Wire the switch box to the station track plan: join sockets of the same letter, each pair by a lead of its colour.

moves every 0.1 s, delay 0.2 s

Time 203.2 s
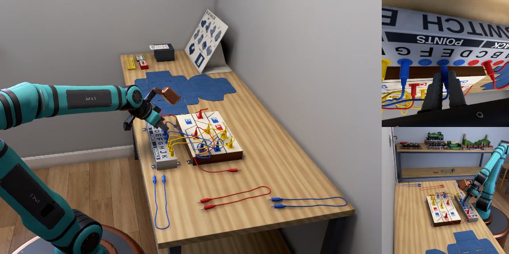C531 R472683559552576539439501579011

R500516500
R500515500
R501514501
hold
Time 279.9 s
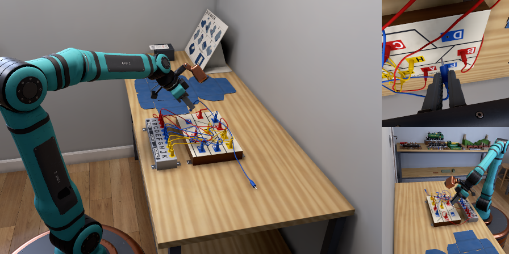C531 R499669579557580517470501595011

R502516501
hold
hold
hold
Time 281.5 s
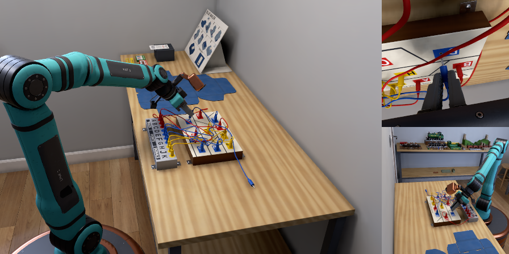C531 R498679583561577521467500594011

R501509499
R503508500
R503505500
R502504500
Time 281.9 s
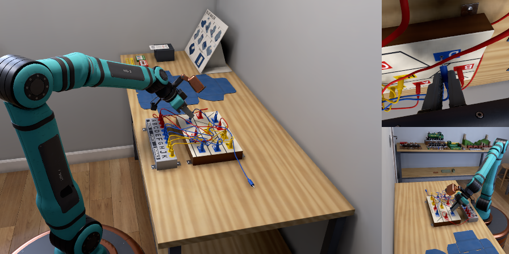C531 R498682583561577521467500594011

R500503499
R499504499
R497503498
R495503497
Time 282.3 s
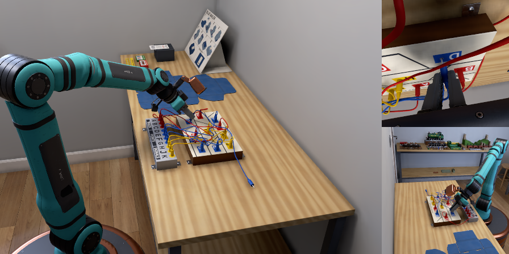C531 R499683583561577521467500594011

R493503497
R492503496
R493503496
R493503496
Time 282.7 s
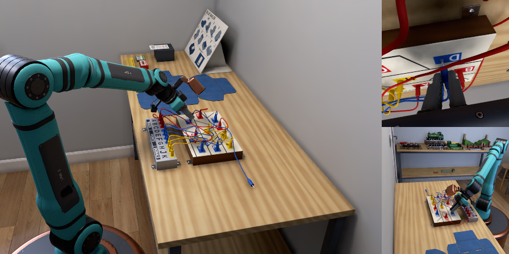C531 R498683583562576522467500594011

R494503497
R494503497
R495503497
R497504498
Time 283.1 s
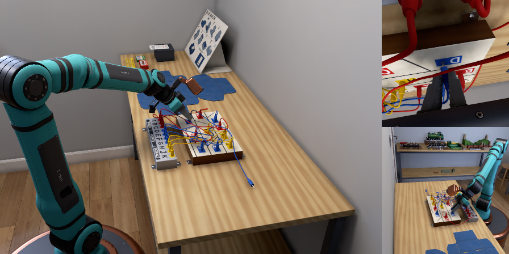C531 R496683583562576521467500594012

R498505498
R498508499
R499512499
R499514499
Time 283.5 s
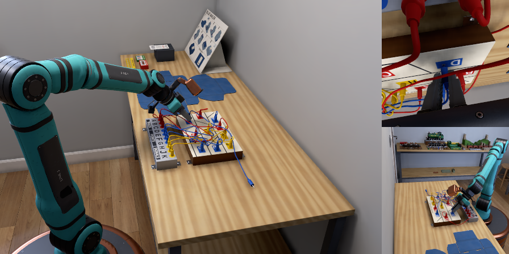C531 R496684582561576521467500594011

R500513499
R500512499
hold
hold
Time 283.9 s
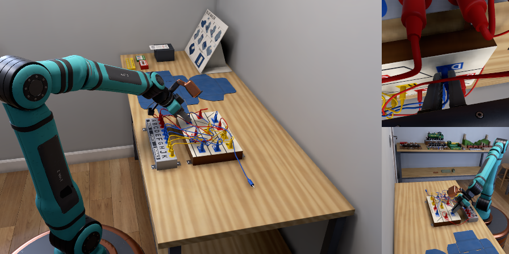C531 R495686582562575522467500594011

hold
R500505499
R500501499499501502510
R500500499499501502508
hold
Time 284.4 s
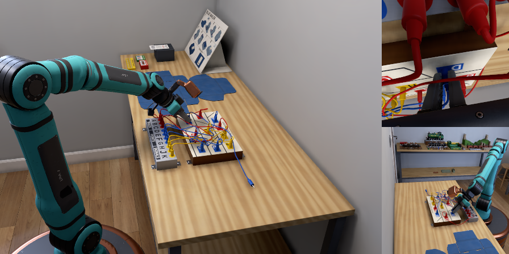C531 R495686582562575522467500594011

R499495499
R498495499
R495492498
R490487496
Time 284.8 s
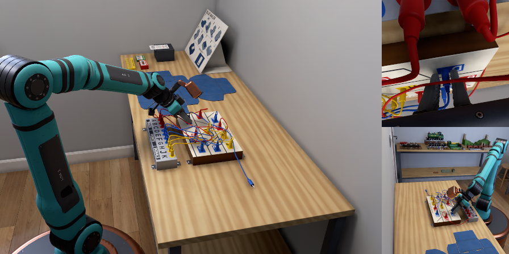C531 R496687582561576521468500595019

R485478493
R482471491
R486464486500499500500
R494461480500498501503
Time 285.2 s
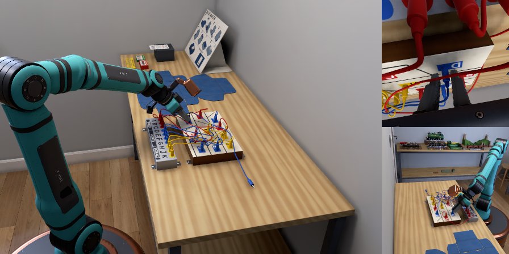C531 R493683582561576521468500595019

R507464469498493504500
R519470459497487507500
R528479453495481510500
R532485452494478511500
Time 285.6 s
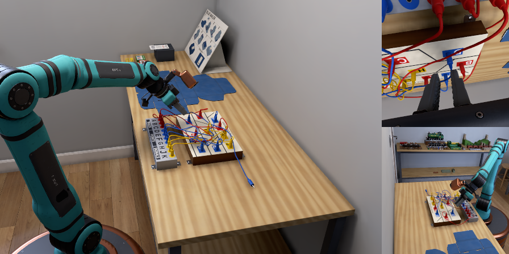C531 R491673576560577522466500594019

R533490454492475511500
R535494453491473512500
R536496452490471512500
R539498449488469512500
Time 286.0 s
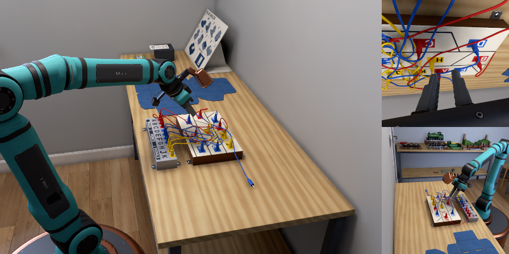C531 R498668564547584527450500586022

R541499447486467511500
R542502446484466510500
R542504445483466510500
R541506446482466508500
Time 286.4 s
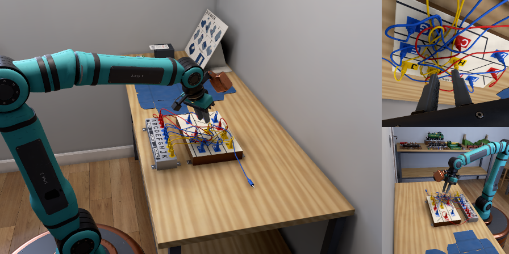C531 R511667547524593528423501564022

R541507446481466507500
R541509446480466505500
R541510447479466504500
R540513449479466501500
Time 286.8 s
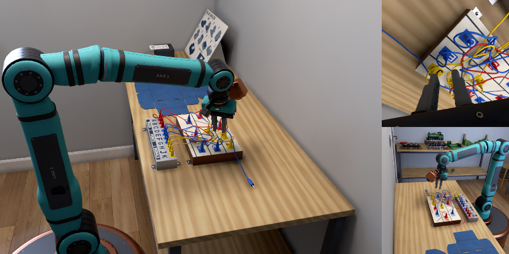C531 R524669530506598517405501532022

R538515451479467500500
R534517456481470498500
R529519462484474498500
R523519470488481497500
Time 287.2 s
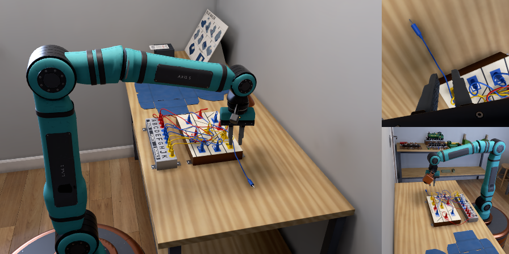C531 R536672514501600497400501496022

R516519478492487498500
R510515486495493498500
R505510493
hold
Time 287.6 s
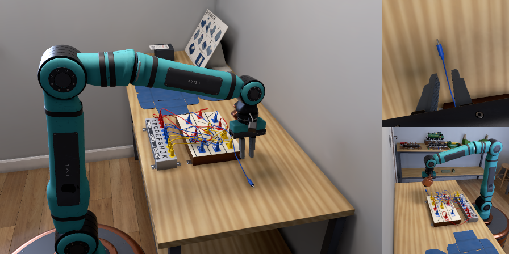C531 R544679503505599484404500473022

R500501499
hold
hold
R499499500
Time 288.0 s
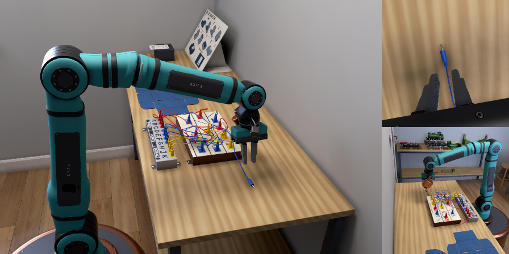C531 R546681501506598482404500471022

hold
R498499501
hold
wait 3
R500507498
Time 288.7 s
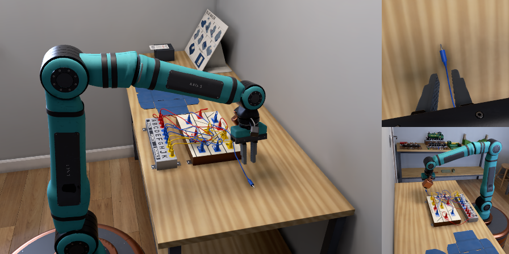C531 R545681501506598482404500470022

R501516495
R502527493500499500500
R503534491
R502535492
R502533492
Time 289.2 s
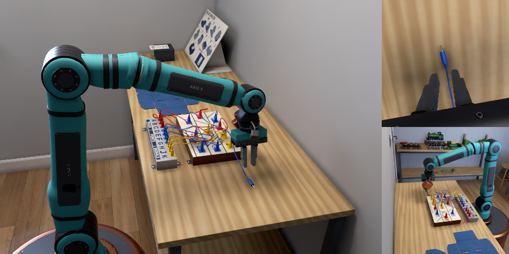C531 R546685500506598482404500470022

R501526494
R500518496
R500510498
hold
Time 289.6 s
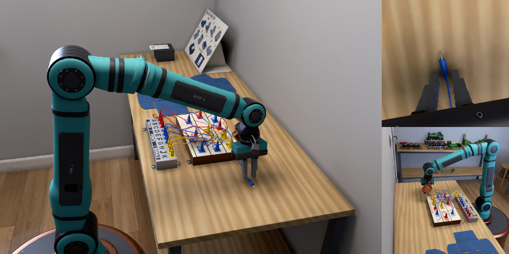C531 R547696498506598482405500470022

R499501500
R499500500500500500478
hold
hold
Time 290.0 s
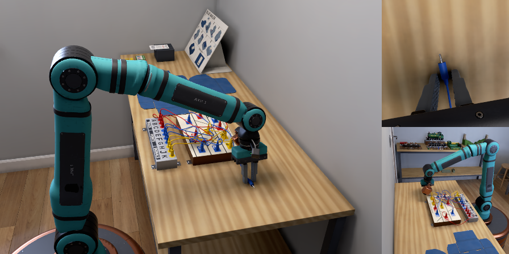C531 R547699497506598482405500470022

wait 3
R500491501
R500481502
R500465506
R498451511
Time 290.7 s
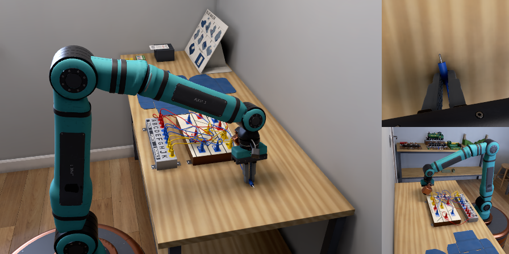C531 R547699497506598482405500470011

R498437518
R497426523
R497420528
R495418532
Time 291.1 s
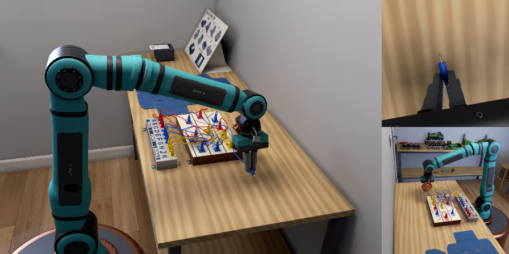C531 R547689500506598482405500470011

R493419535
R491419538
R489420540501503501500
R486422542503505501500
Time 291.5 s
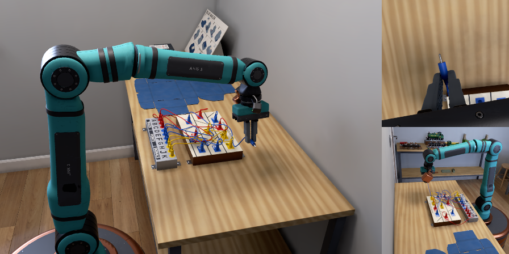C531 R546662510506598482405500470011

R484425544506510502500
R480427545509515502500
R476431547512520502500
R471436547515524502500
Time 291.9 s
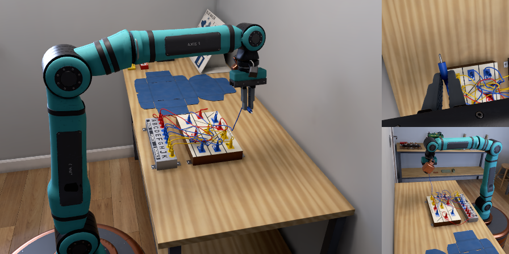C531 R544641520505598483404500472011

R465444548517526502500
R459453547518528501500
R451467544519530499500
R444481541520531497500
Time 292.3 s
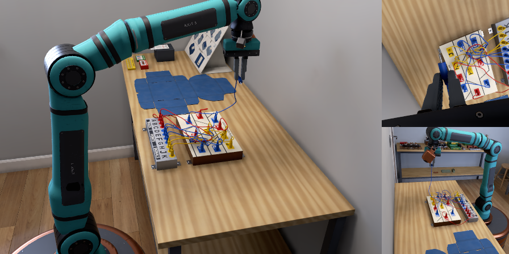C531 R536618537501600497400501496011

R440497536521532495500
R438509531521533494500
R438520527520533492500
R439527523519533491500
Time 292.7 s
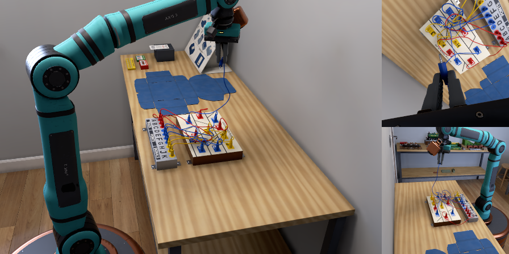C531 R523610549504599513403501524011

R440534519518533489500
R442538517517532488500
R444542515516531487500
R446543514514530486500
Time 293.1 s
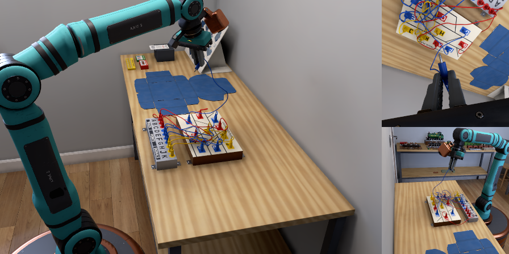C531 R502617558523593529420501560011

R449545512512527486500
R451546512510525487500
R453551512509523487500
R454558512507522488500
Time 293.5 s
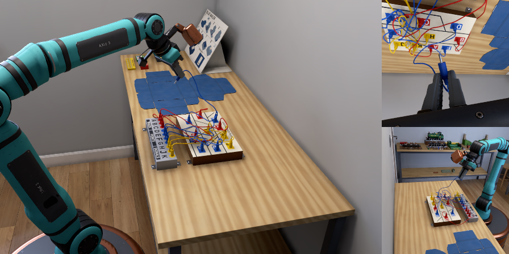C531 R486630563547583530444501583011

R460566511506520488500
R472572508505517490500
R487573505503513493500
R502568502502508496500
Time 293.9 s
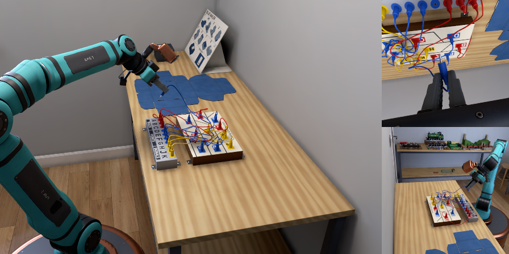C531 R472648567564573522466501594011

R512559499
R516547497
R515534496
R511521497
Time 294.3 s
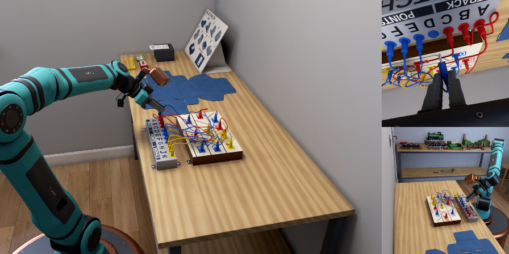C531 R470669568571568517477500597011

R507511498
hold
hold
hold
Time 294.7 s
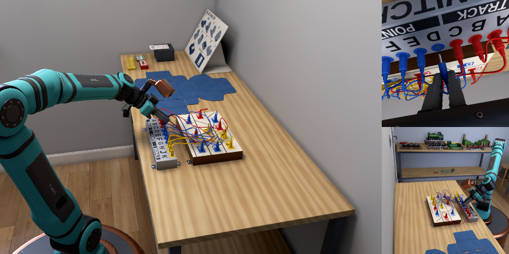C531 R474678568571568517477500597011

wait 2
R499504499
R500508499
R501510499
R503508500
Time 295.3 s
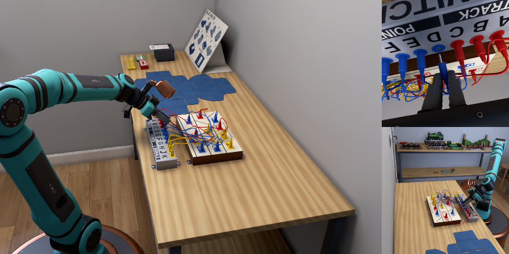C531 R475679568571568517477500597011

R503505500
R502503500
R500503500
R499503500
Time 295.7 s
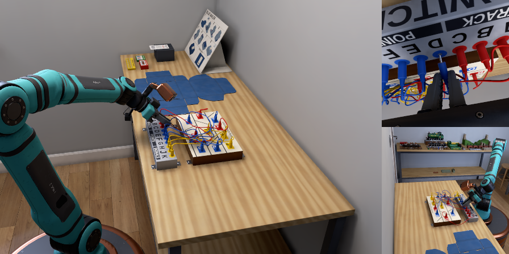C531 R476682568571568517477500597011

R497503499
R494503498
R492502498
R490502497
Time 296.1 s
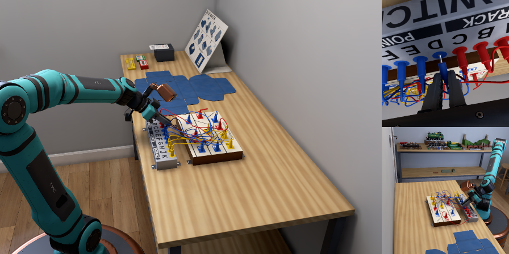C531 R476682568571568517477500597011

R489502497
R490503497
R491504497
R492504497
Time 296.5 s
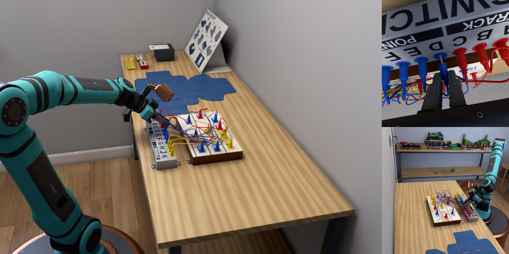C531 R474682567572567517477500597011

R493504498
R495505498
R496507499
R497510499
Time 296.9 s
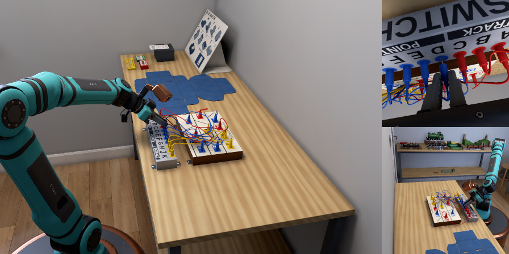C531 R472682567572567517477500597012

R499512499
R499516499
R500516499
R500514500
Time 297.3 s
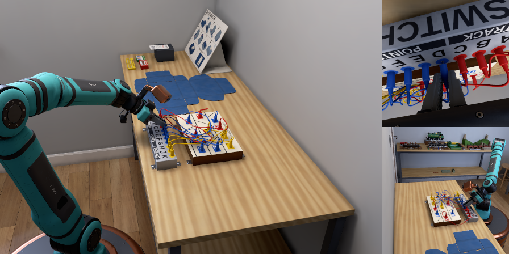C531 R472683567572567517477500597011

hold
hold
hold
R501506500
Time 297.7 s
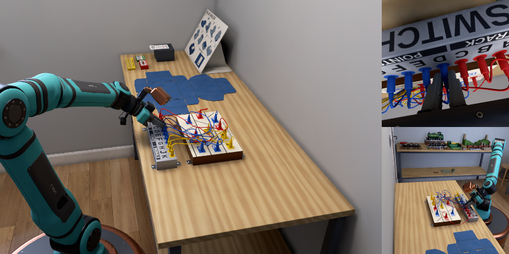C531 R471685566573566517477500597011

R501501500499500502510
R501500500499500502507
hold
hold
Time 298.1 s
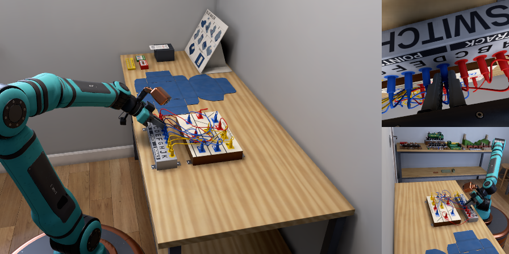C531 R471685566572567517477500597012

R498496499
R493492497
R487486496
R480477494
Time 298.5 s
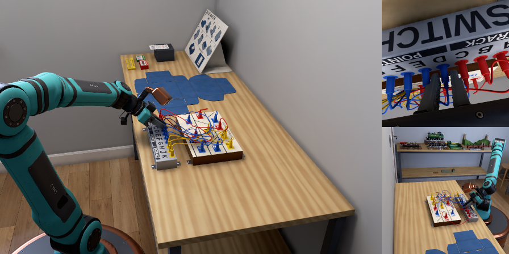C531 R472685567571568517477500597018

R476469494
R475454493
R475440494500500501540
R474426493499500504540
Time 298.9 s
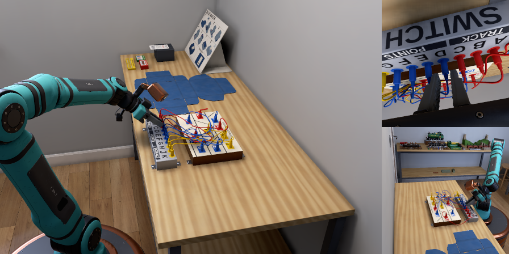C531 R467680565572568517477500597018

R471421492498500507540
R468427491497500512519
R467441491496500515500
R475467493496500515500
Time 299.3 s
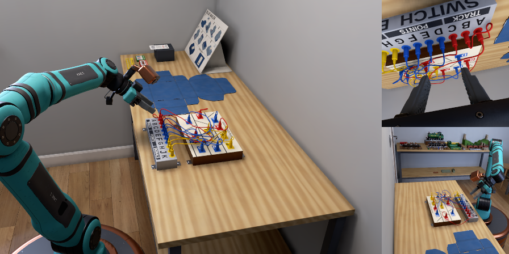C531 R459660564570570516477500597059

R485490496497500513500
R494503499
R499506500
R500503500499500502500
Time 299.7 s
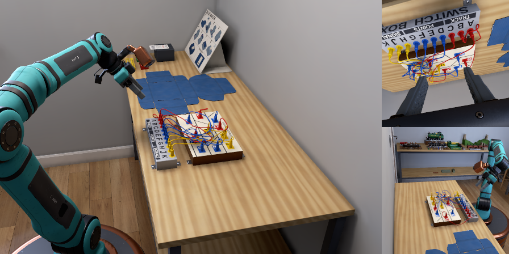C531 R451646561558580514477500597060

hold
hold
hold
hold
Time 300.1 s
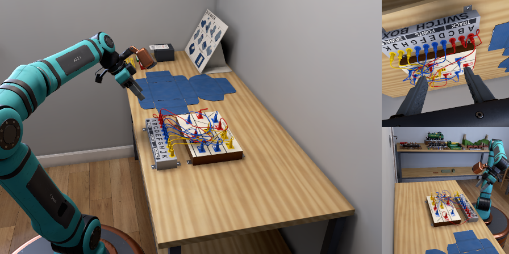C531 R451648562555583513477500597060

hold
hold
hold
hold
